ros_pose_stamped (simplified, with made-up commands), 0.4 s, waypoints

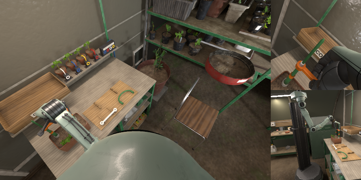R 378 475 235, 3 7 -100, 41 91 7, 6, tips 20 44 149, 27 72 151, 5 68 149, -16 63 145. Base. Camera 103 1 929, 58 1 -81, 1 -100 0
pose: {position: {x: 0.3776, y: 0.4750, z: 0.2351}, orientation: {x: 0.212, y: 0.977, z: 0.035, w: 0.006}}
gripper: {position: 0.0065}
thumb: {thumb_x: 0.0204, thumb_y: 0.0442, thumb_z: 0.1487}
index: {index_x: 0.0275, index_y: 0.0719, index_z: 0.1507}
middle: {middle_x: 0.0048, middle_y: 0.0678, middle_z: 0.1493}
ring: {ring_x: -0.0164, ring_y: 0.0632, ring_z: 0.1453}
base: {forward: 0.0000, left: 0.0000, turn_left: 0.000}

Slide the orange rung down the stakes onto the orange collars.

pose: {position: {x: 0.3776, y: 0.4746, z: 0.1988}, orientation: {x: 0.221, y: 0.975, z: 0.031, w: 0.007}}
gripper: {position: 0.0000}
thumb: {thumb_x: 0.0195, thumb_y: 0.0628, thumb_z: 0.1418}
index: {index_x: 0.0272, index_y: 0.0631, index_z: 0.1479}
middle: {middle_x: 0.0051, middle_y: 0.0637, middle_z: 0.1474}
ring: {ring_x: -0.0155, ring_y: 0.0598, ring_z: 0.1442}
base: {forward: 0.0003, left: 0.0000, turn_left: 0.000}
